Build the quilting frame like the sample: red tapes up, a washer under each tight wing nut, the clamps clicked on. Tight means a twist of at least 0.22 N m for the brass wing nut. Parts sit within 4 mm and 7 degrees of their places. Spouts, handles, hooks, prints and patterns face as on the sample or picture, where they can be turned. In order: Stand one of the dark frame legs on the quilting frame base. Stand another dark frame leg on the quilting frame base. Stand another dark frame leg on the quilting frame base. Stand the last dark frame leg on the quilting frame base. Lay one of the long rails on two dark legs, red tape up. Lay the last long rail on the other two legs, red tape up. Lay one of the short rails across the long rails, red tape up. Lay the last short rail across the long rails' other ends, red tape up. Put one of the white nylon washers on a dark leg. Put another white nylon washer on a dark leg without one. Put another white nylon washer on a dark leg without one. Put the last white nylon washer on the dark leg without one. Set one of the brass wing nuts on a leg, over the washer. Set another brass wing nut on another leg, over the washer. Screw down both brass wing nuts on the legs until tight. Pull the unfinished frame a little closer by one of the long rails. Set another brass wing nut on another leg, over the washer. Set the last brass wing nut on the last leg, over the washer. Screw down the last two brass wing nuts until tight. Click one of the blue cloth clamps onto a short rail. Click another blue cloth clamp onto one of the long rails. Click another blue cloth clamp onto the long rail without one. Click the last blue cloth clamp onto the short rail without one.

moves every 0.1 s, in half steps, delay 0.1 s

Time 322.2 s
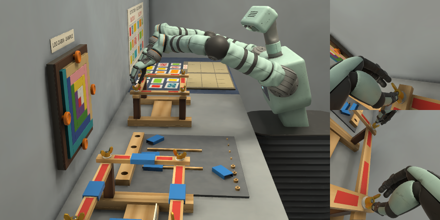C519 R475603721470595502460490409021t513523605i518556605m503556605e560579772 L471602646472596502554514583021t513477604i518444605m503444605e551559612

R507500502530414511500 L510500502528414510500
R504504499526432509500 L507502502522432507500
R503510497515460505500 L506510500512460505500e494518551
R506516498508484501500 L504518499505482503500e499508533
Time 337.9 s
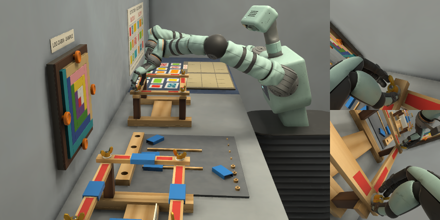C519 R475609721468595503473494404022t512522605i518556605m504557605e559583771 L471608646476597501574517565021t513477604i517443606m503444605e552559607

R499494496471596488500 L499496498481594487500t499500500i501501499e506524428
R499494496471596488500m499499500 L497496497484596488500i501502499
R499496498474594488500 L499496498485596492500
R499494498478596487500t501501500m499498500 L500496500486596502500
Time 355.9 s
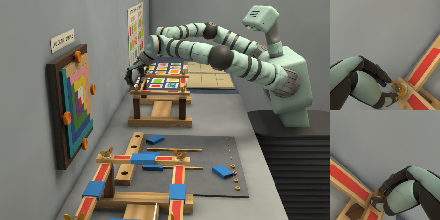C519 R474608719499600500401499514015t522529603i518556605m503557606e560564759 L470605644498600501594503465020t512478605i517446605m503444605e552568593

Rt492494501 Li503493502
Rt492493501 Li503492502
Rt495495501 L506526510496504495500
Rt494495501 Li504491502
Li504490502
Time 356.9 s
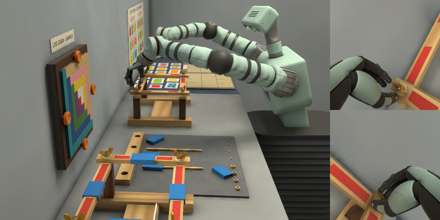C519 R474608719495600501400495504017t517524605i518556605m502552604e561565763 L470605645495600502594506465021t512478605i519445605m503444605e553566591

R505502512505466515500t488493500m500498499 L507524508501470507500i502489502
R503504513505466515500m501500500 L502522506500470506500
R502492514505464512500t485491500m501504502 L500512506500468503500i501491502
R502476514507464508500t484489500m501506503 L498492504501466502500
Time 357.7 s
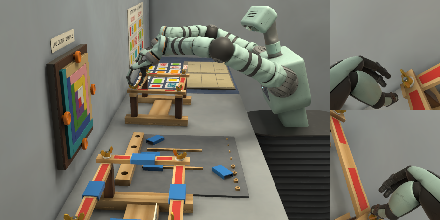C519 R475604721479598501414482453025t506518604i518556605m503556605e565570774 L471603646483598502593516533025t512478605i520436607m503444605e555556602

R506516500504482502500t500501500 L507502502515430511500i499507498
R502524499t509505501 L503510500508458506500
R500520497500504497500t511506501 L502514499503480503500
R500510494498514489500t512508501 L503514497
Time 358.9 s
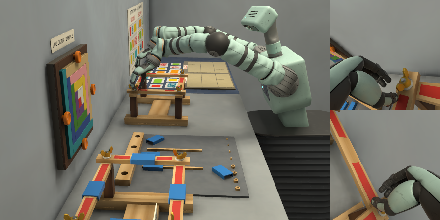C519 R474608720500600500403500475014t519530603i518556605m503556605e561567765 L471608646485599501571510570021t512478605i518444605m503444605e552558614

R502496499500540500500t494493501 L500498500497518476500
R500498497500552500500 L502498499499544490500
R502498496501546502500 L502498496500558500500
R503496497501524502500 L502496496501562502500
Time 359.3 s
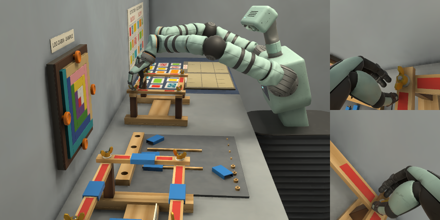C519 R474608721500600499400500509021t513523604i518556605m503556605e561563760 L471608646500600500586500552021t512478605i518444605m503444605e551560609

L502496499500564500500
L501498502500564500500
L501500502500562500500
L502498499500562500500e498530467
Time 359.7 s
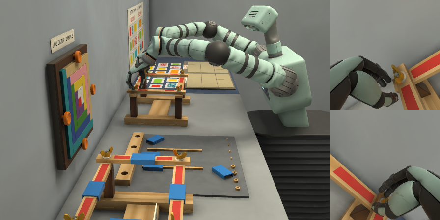C519 R474608721499600500401499515021t513522604i518556605m503556605e561562759 L471608646500600500600500505021t512478605i518444605m503444605e552565597

L502498499501564502500
L503498500501564502500
L503498500500548500500
L501498502500522500500
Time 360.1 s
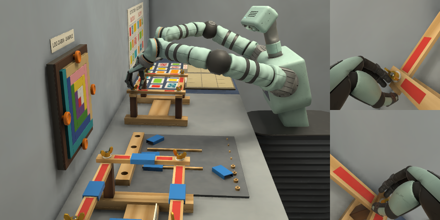C519 R474608720499600500401499515021t513522604i518556605m503556605e561562759 L470608645499600500592501460021t512478605i518444605m503444605e551571592

L504498505500506500500
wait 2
Li501500501
hold
R503492500 L505492503
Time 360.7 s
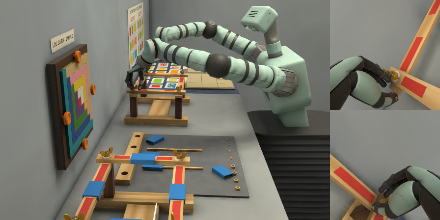C519 R474608720499600500401499515021t513522604i518556605m503556605e561562759 L470608645499600500589501455021t512478605i517444605m503444605e551572591

R504484499 L504486502
R504476499 L504474502
R504468502 L506466500
R504472502500492500500 L504472502500492500500
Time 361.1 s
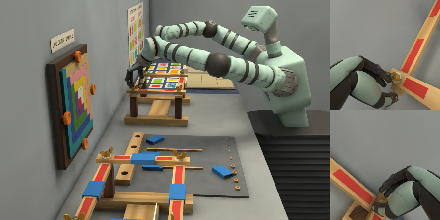C519 R474605720499600500401499515021t513522604i518556605m503556605e561561758 L470604645499600500589501454021t512478605i518444606m503444605e551570592

R503486503503478500500 L501486504500476500500i500500499
R502496509504470502500 L500496506500466500500e497484518
R502498511503466503500 L500498506503464500500
R502498509501466504500 L501496507503464500500
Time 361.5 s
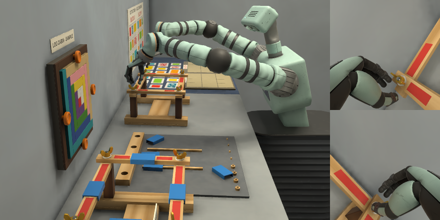C519 R474602721499600502400499497021t513522604i518556605m503556605e562563762 L470602646499600501596501472021t512478605i518444605m503444605e552566595

R504498507501468504500 L502496506501464502500
R504496507500466503500 L501498504501464502500e500484527
R504498507501466502500 L501498504501464502500
R504498507503468503500 L500496506501464502500
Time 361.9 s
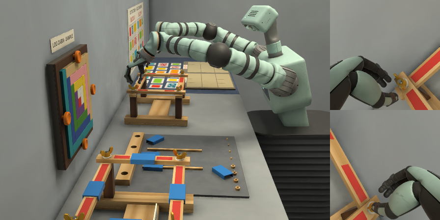C519 R474602723496600502404496471021t513522604i518556605m503556605e562567767 L469602647498600503600502500021t512478605i518444605m503444605e552562599

R504498507501468504500 L500496506501464502500
R504498507500466503500 L501496504501464502500
R505498509500466503500 L501498504501464502500
R505498506500474503500 L501498504500466503500
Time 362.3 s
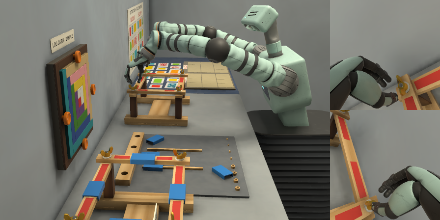C519 R474602725493600501415494447021t513522604i518556605m503556605e562572770 L469602649497600503596502528021t512478605i518444605m503444605e552560607

L502496506500466503500
L501496504501464502500
L501496504501464502500
R502496499 L501498504500464503500
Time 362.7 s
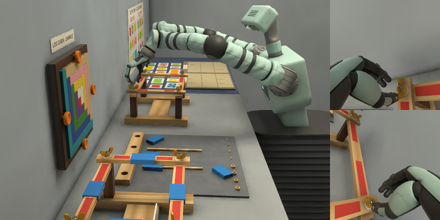C519 R474603726492600500420494441021t513522604i518556605m503556605e562573770 L468602650494600503585503553021t512478605i518444605m503444605e551560616

L501498504500464503500
L502498506501464502500
L501498504500464503500
L503498503498474501500
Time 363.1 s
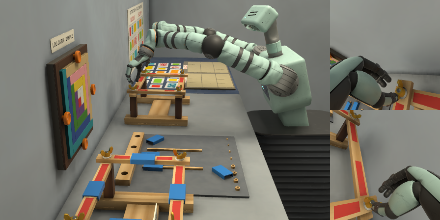C519 R474602726492600500420494441021t513522604i518556605m503556605e561573770 L468602651492600502566504575021t512478605i518444605m503444605e550562627

L506498500500488500500
hold
hold
hold
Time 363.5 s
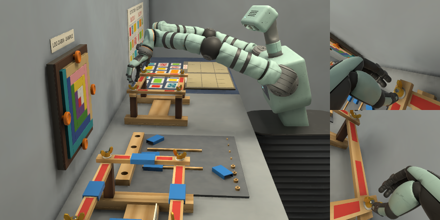C519 R474602726492600500420494441021t513522604i518556605m503556605e561573770 L467602652492600501560504580021t512478605i518444605m503444605e549564629

hold
hold
R502496496 L503498495
R502496493
hold
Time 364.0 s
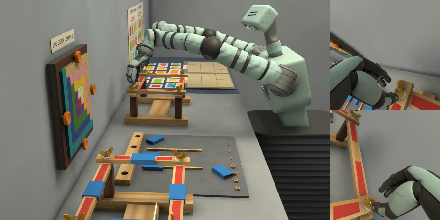C519 R474602725492600500420494441021t513522604i518556605m503556605e561573770 L467602651492600501560504580021t512478605i518444605m503444605e549564629

hold
hold
R504502502 L505502496
R506508500 L503508495500500503500
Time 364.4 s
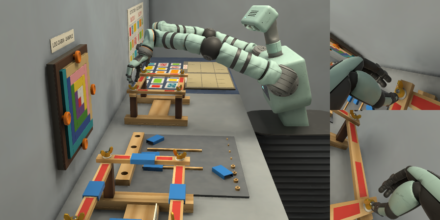C519 R474603725492600500420494441021t513522604i518556605m503556605e561573770 L467603651492600501560504580021t512478605i518444605m503444605e549564629

R504512499501500502500 L505512496
R504516499 L505514496
R504518499e496508498 L505516496
R502516499e496506495 L504516499e497510508
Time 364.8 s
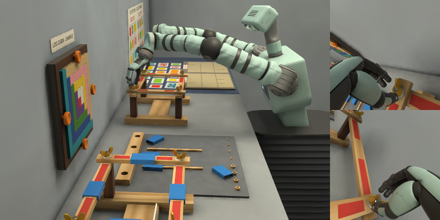C519 R474607725491600501420493441021t513522604i518556605m503556605e562574771 L467606651491600500560505580021t512478605i518444605m503444605e549564627

L504510499
R504498499
hold
hold
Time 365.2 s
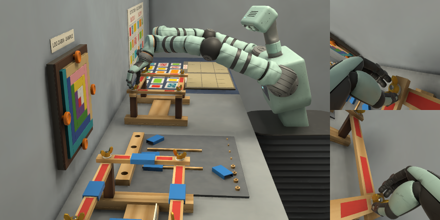C519 R474608725491600501420493441021t513522604i518556605m503556605e562574771 L467608651491600500560505580021t512478605i518444605m503444605e549564627

L500496497498524494500
L500498497496548490500
L502498496496556490500
R503496497500504500500 L502496496498558491500
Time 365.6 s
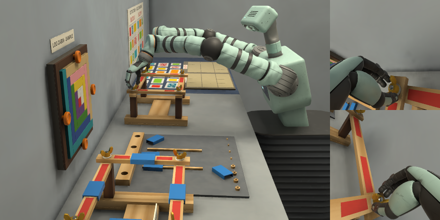C519 R474608725491600501420493441021t513522604i518556605m503556605e562574771 L467608651497600499580503559021t512478605i518444605m503444605e549563620

R502496499498522494500 L503496497499562493500
R499496498496542490500 L502496499500566497500
R500496497498550491500 L500496497502568499500e501518449
R500496497498554491500 L502496499503568500500i500501500
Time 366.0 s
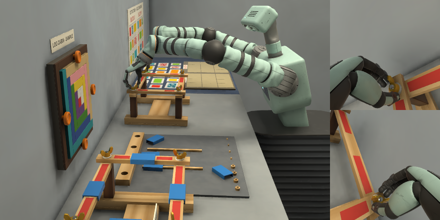C519 R474608725497600500407498465021t513522604i518556605m503556605e562570769 L467608650500600499599500514023t517479605i517443605m503444605e550564607

R499496498499558493500 L503498500501568502500t495498499
R500496500502560499500e493468458 L503496500500568500500t494497499i501502500
R503496500501562502500 L503496500500568500500t492497499
R501496502498558501500m500499500 L501498502500564500500t490497499i501503500
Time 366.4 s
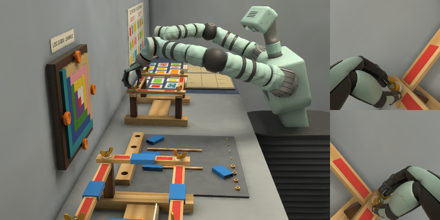C519 R473608725500600501400500509024t509521604i518556605m504558605e561563762 L466608650500600500593500463023t519478605i516442606m503444605e549571599

R503496503498536501500t504502501 L504498502500542500500t488497499
Rt507503501m499496500 Lt486497499i502504500
Rt509504501 Lt484497499
Rt510505500m499495499 Lt483497498i503505499
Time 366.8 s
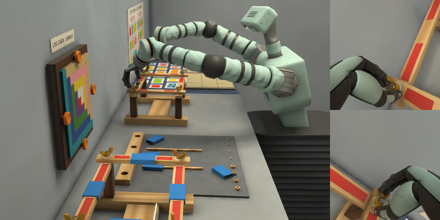C519 R473608724500600500403500524025t506520605i518556605m505559606e561562759 L466608650500600500585500448023t520478605i516441606m503444605e548574598

Rt511505500 Lt482497498i503506499
Rt513505500m498494498 Lt481497497i503506499
R504498505500500500500t514504499i500502500m497495498 L504496502498500501500t481499497i503503499m500497500
R504498505500482500500t515499499i500506500m497500498 L504496502500484500500t479503497i504500499m500494500
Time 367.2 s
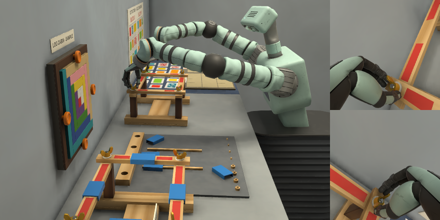C519 R473608725500600500403500523024t508521605i518556605m505559606e561562759 L466608650499600500586501449023t518479604i516442606m503443605e548574598

R505500503500464500500t515498499m497501498 L505498503500466500500t479503497i504499499
R507500505500456497500t514498499m497502498 L505496503499458498500t479503497i504498499
R507498505499452498500t511499499 L507496502499454498500t481503497i503497500e504472526
R504496505500448500500t505500499m498501499 L506496500500444500500t485503497i503497500
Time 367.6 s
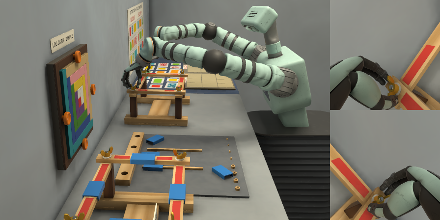C519 R474608725501600501400501491031t522518604i518562606m502560604e561566765 L467608650500600500598500480031t500483603i520441605m503438605e549568601

R504494505500450500500t496499500m499501500 L505494503500438500500t503501501i502497500
R504494502497468500500t491499501m501501501 L504492502498460501500t514501503i498498501
R503488500t491499501m502501502 L503486500t515500503
R503468495500502500500t494500501m502501501 L503474497
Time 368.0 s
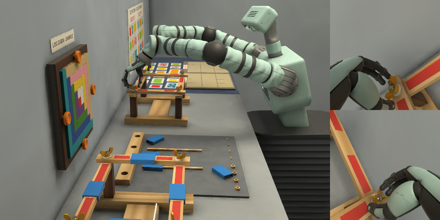C519 R474607726501600500406501467033t516517604i518562606m502562605e561570768 L467607651500600499600500509034t508484604i519438605m503438605e550564606

R505450490501508502500 L505456496i498500500
R509452474501518502500e499470469 L513440497500508500500t502499500
R513466454500528500500t499500500e497464457 L521432497500514500500
R517478443500532500500 L537434491500518500500
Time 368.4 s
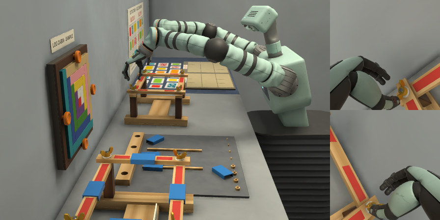C519 R475599720500600500402500480033t513517605i518562606m503562605e562563762 L469595651500600499600500504033t512484604i518438606m503438605e552560606

R516486439500534500500 L555444487500520500500
R516490436500534500500 L566456485502520499500
R516494436501534502500 L573466484502518499500
R516496439501534502500 L578472486500518500500
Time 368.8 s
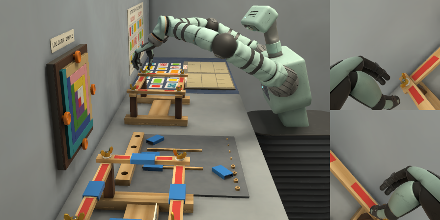C519 R478597706500600501400500506033t513517605i518562606m503562605e561557751 L482585648499600500599501489033t512483604i517438605m503438605e559554593

R517496440500532500500 L578476486499520498500
R516498439500532500500 L579478484500520497500
R516498439498534501500 L579480484500518497500e537492454
R516496439498534501500 L578480486500518497500
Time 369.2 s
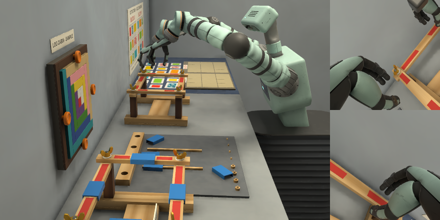C519 R481597692500600500405500532033t513517605i518562606m503562605e560555735 L499581644499600500597501475033t512483604i517438605m503438605e568552581

R517498440500532500500 L576482487499518498500
R517498440500532500500 L567484489499516498500
R517498443501532502500 L559484491500514497500
R513498454501526502500 L547486493500512497500
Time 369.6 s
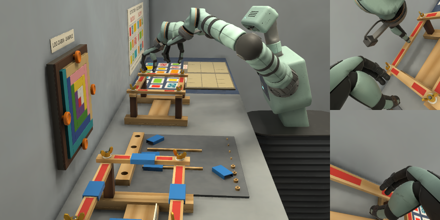C519 R484597679500600500416500555033t513517605i518562606m503562605e561558715 L514578641499600500593500463033t512483604i517438605m503438605e576552572

R507498478500514500500 L536490495500510500500
L520494501
R505498506
L503496503
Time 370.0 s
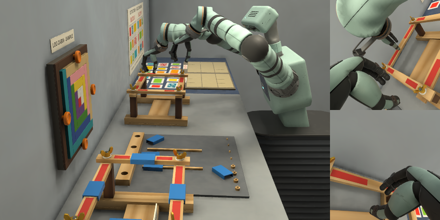C519 R484597675501600500420500560033t513517605i518562606m503562605e561561709 L518577640499600500591501459033t512483604i517438605m503438605e578553570

hold
hold
hold
L502496506
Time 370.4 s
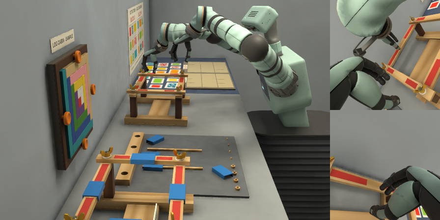C519 R484597675501600500420500560033t513517605i518562606m503562605e561561709 L518577640499600500591500459033t512483604i517438605m503438605e578553570

R505498506
hold
hold
hold
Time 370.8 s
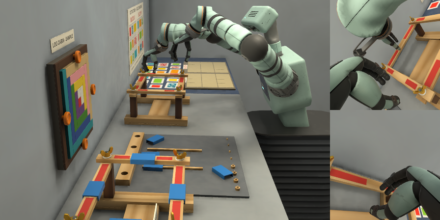C519 R484597676501600500420500560033t513517605i518562606m503562605e561561710 L518577640499600500591500459033t512483604i517438605m503438605e578553570

hold
B499506500
B498516499
B497527499
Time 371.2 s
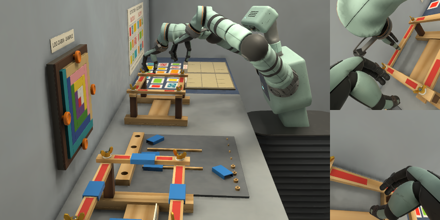C519 R485597674501600500420501560033t513517605i518562606m503562605e562561707 L518577639500600499591500459033t512483604i517438605m503438605e578553567

L504498489502500499500 B495538499
B494547498
B493554498
B492558498
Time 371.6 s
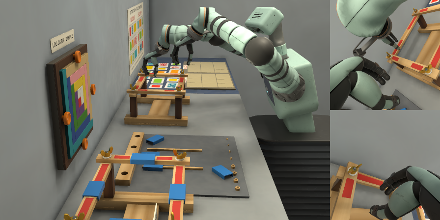C519 R486597653501600500420500560033t513517605i518562606m503562605e563561687 L520577618500600500591500459033t512483604i517438605m503438605e579553547

B492562498
B492563498
B492563498
B492560498
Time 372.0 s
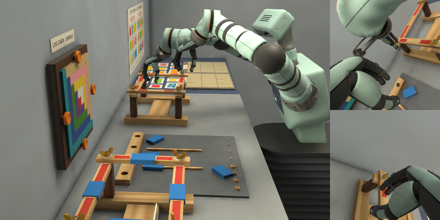C519 R488597626501600500420500561033t513517605i518562606m503562605e565561660 L521577590500600500591500458033t512483604i517438605m503438605e580553520

B493555498
B494548498
B495539498
B496529499
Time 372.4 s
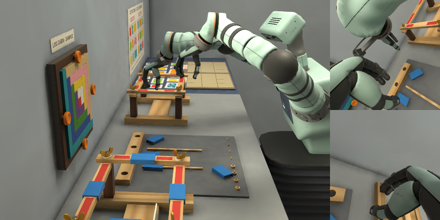C519 R489597605501600501421500561033t513517605i518562606m503562605e567561639 L522577569500600500590500457033t512483604i517438605m503438605e580552499

B497519500
B499509500
hold
hold
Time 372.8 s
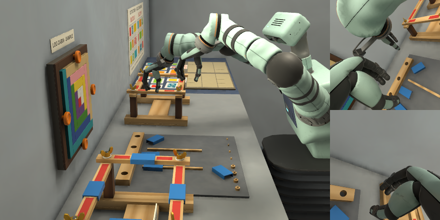C519 R489597600500600500421500561033t513517605i518562606m503562605e567560634 L523577564500600500590500457033t512483604i517438605m503438605e580552494

hold
hold
hold
hold
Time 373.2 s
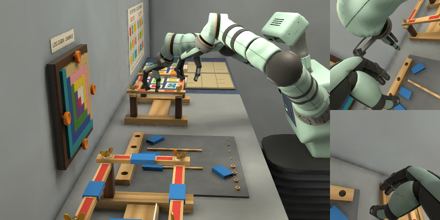C519 R489597600501600500421500561033t513517605i518562606m503562605e567561633 L522577564500600500590500457033t512483604i517438605m503438605e581553493

hold
hold
R507508502t500495500i500505500m500504500 L486512491500514500500t500505500i500495500m500495500
R507518499t500492500i500508500m500507500 L471530475500526500500t500508500i500493500m500493500
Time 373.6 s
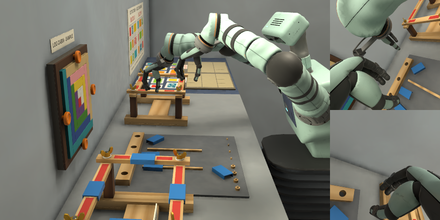C519 R490598600500600500421500561034t513516605i518562606m503563605e567561634 L521578564500600499588500453034t512484604i518437606m503437605e580554492

R506524495 L461538468500532500500
R507528496500502500500 L458540467500534500500
R507532499 L457538469501534502500
R509536498 L460538469500536503500
